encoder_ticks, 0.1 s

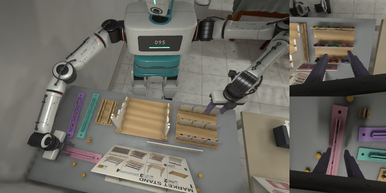R joints 86 42 -109 34 106 -75 -88, 578 -498 854, 0 0 -100, -98 20 0, 40. L joints 130 54 -123 111 111 -83 49, 418 272 1038, 0 0 -100, 0 100 0, 60. Torso joints 385. Base. Camera 703 -53 1730, -47 -3 -88, -1 100 -2
3021,2521,812,2437,3257,1191,1052,40,3526,2664,643,3308,3310,1103,2600,60,385,0,0,2048

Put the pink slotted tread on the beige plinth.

2988,2496,824,2382,3261,1205,1025,40,3527,2664,643,3308,3310,1103,2600,60,385,0,0,2048
